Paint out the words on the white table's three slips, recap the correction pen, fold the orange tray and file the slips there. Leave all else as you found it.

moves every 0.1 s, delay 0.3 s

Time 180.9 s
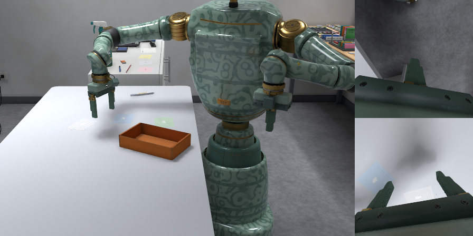C522 R424646622500600500447500416097e425584695 L574635550499600500588500452000e643595565

R488500510500518500500
R488501510500519500500
R488501510500519500500
R487501510501519500500
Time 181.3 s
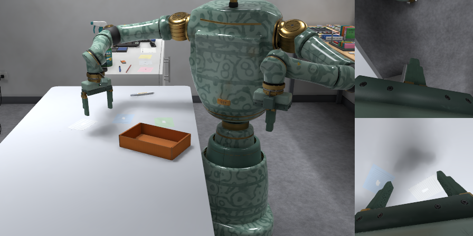C522 R419647626501600500425500434100e425583699 L574635550499600500588500452000e643595565

R487500510501519500500
R488500509500518501500
R488501509500518501500
R488501510500519500500
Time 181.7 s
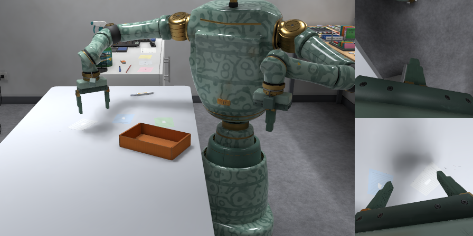C522 R413647631501600500409501459100e425582702 L574635550499600500588500452000e643595565

R488500510500519500500
R488500510500518500500
R488501510500518500500
R488501509500518500500
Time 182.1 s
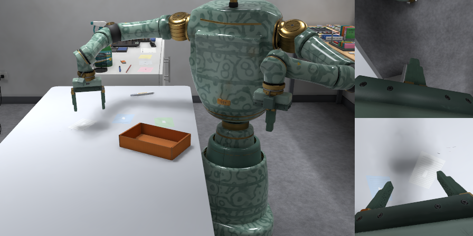C522 R408648634500600500401500483100e426582704 L574635550499600500588500452000e643595565

R488500509500517501500
R493500506500511501500
hold
hold
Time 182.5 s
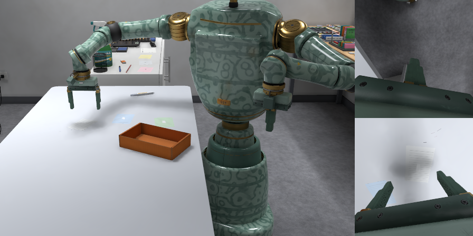C522 R402648639501600500401501514100e426581707 L574635550499600500588500452000e643595565

R500499500
R499499501500501500500
R495500504500508500500
R491500507500514500500
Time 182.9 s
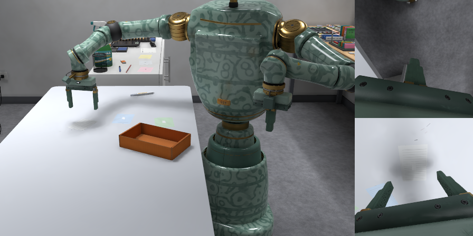C522 R401648640500600500402500521100e426580707 L574635550500600500588500452000e643595565

R493500506500510500500
hold
hold
R500500500500500500500
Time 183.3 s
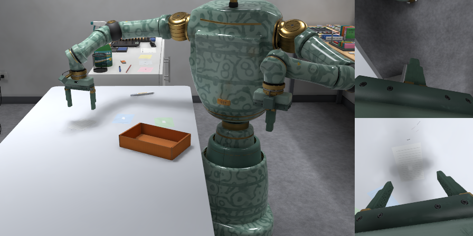C522 R398648642500600500406500534100e426580708 L574635550500600500588500452000e643595565

hold
R501502499
R502515493500502500500
R503529488500503500500
R503533487500503500500e499510484
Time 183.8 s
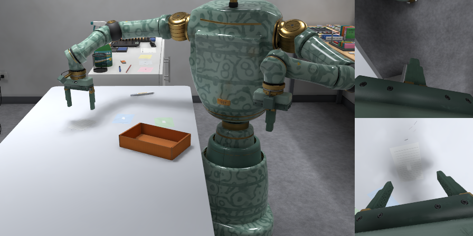C522 R398649642500600500406500534100e426580707 L574635550500600500588500452000e643595565

R502529491
R501521496
R501514499
R500506500
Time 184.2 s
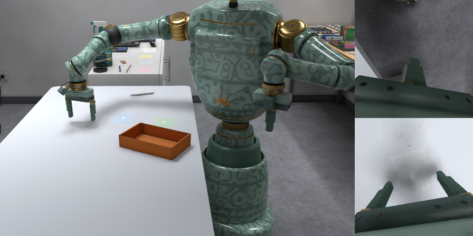C522 R399661637501600500408500538100e426584702 L574635550500600500588500452000e643595565

hold
hold
R500503500500500500500
R500503500500500500483
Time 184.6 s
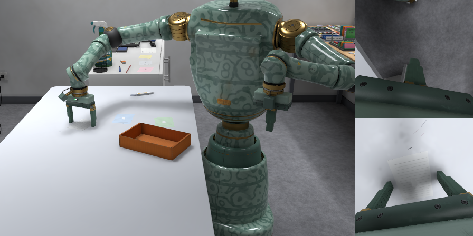C522 R399665636500600500408500538100e426586700 L574635550499600500588500452000e643595565

hold
hold
hold
R500503500500500500491
hold
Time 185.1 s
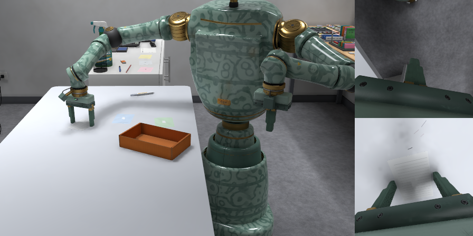C522 R399665636500600500408500538084e426586700 L574635551499600500588500452000e643595565

R500503501500500500493
hold
R500501501
R500488501
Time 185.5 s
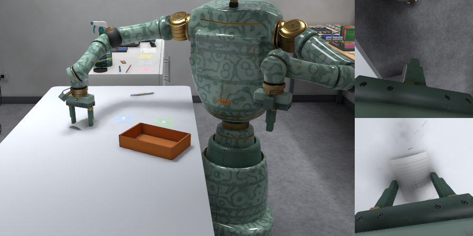C522 R399665636500600500408500538069e426586700 L574635551499600500588500452000e643595565

R500472502
R501457501500501499500
R501453501
R500470500
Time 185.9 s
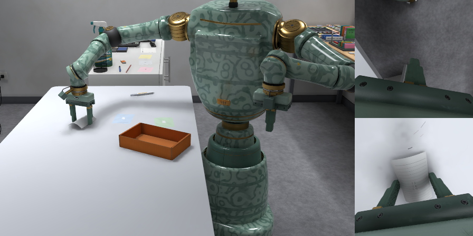C522 R399660636500600500408500538068e426584701 L574635550500600500588500452000e643595565

hold
hold
R501500500
R503499499500498500500
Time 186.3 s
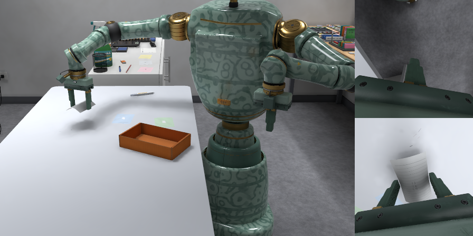C522 R399647637500600500408500539068e426581703 L574635550500600500588500452000e643595565

R514499491500492500500
R527499483500486500500
R533499480500483500500
R533499479500482500500
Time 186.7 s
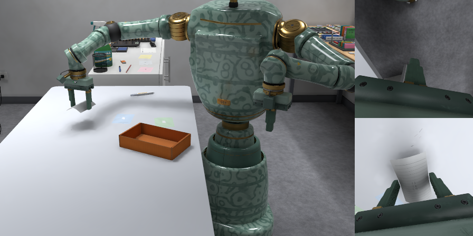C522 R402647635500600500406501534068e425581703 L574635551500600500588500452000e643595565

R532500479500482500500
R532500479500482500500
R533499479500483499500e499502482
R533499479500483499500
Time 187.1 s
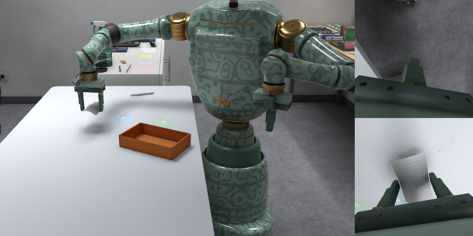C522 R414647627500600500401500511068e425582699 L574635550500600500588500452000e643595565

R533499479500482500500
R532499480500483500500
R533499479499483499500
R533499479499482499500
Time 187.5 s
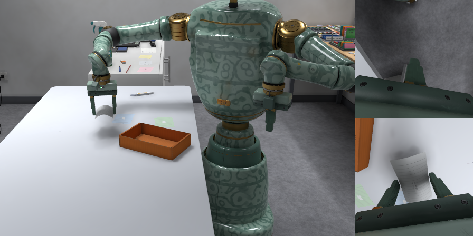C522 R428647617500600500401500484068e425584690 L574635550500600500588500452000e643595565

R533499479500482500500
R532499480500483500500
R532499480500483500500
R532499479500483500500
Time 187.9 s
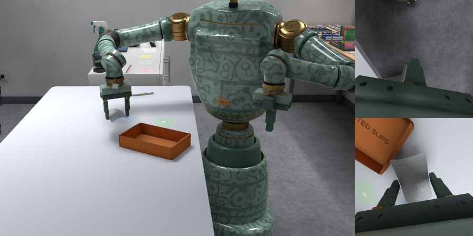C522 R444646606500600500410500455068e426587677 L574635550500600500588500452000e643595565

R533499479500482500500
R533499479500482499500
R532500479499483499500
R532500480499483500500
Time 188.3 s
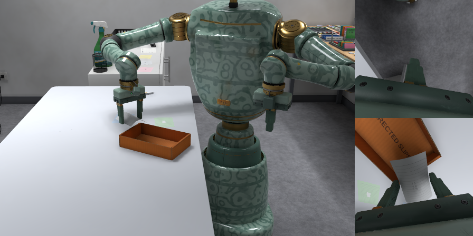C522 R458646597500600501425500433068e430589664 L574635550500600500588500452000e643595565

R533499480500482500500
R531499481500484500500
R518499488499491500500
R505499496499497500500
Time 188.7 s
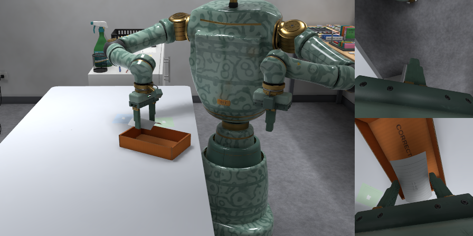C522 R473646588500600501446501416068e437591650 L574635550500600500588500452000e643595565

hold
hold
R499518501500503500500
R498536501500505500500
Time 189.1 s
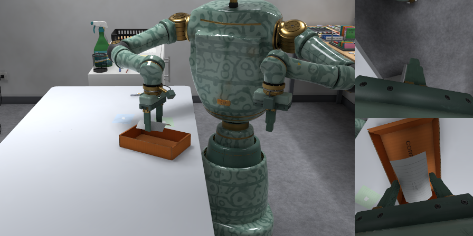C522 R477646584500600500454500411068e440591646 L574635550500600500588500452000e643595565

R498541501500504500500
R499535501499501500509
R500521501499500500500
hold
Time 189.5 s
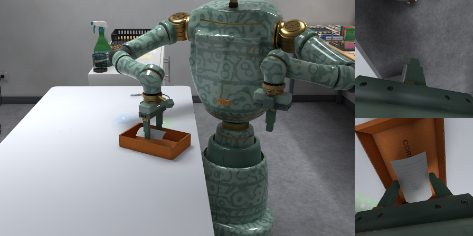C522 R477656584500600501450501414068e441596647 L574635550500600500588500452000e643595565

hold
R500499501500500500509
hold
hold
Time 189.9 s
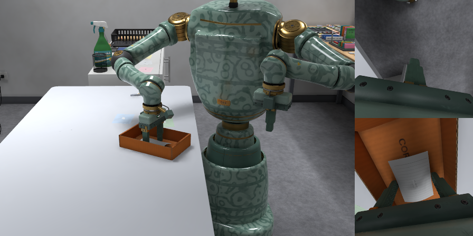C522 R477664584500600500449500414077e442602648 L574635550499600500588500452000e643595565

hold
R500480500
R500462500
R500455500
R500458500
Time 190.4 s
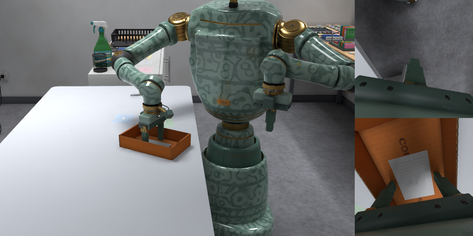C522 R477663585500600500449501414086e442602648 L574635550500600500588500452000e643595565

R500474500
hold
hold
hold
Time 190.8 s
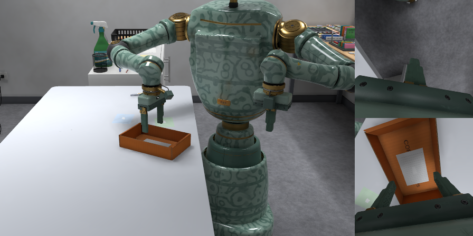C522 R476645584500600500449500414086e439591647 L574635550499600500588500452000e643595565

hold
B497504500
B491511500
B486519500
B481526500
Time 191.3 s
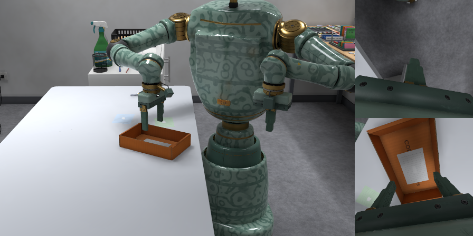C522 R477645585501600500449500414086e440590647 L574635550500600500588500452000e644595565

B476531500
B472535500
R501498501 B471538500
B470539500
